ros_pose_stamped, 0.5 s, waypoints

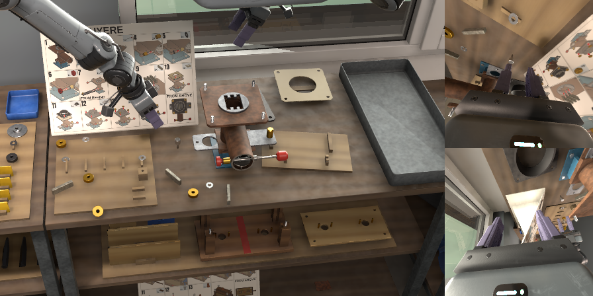R 412 -59 1027, 1 50 -86, -100 1 0, 70. L 203 201 915, 11 -39 -91, 95 31 -2, 32. Base. Camera -1114 289 2075, 71 -15 -69, -17 -98 4
right_pose: {position: {x: 0.4124, y: -0.0591, z: 1.0266}, orientation: {x: -0.679, y: 0.686, z: 0.182, w: 0.186}}
right_gripper: {position: 0.0697}
left_pose: {position: {x: 0.2031, y: 0.2008, z: 0.9154}, orientation: {x: 0.573, y: 0.793, z: -0.129, w: 0.162}}
left_gripper: {position: 0.0319}
base: {forward: 0.0000, left: 0.0000, turn_left: 0.000}

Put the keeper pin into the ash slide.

right_pose: {position: {x: 0.4123, y: -0.0590, z: 1.0266}, orientation: {x: -0.679, y: 0.686, z: 0.182, w: 0.186}}
left_pose: {position: {x: 0.1926, y: 0.1586, z: 0.8784}, orientation: {x: 0.594, y: 0.762, z: -0.156, w: 0.203}}
base: {forward: -0.0002, left: -0.0001, turn_left: 0.000}
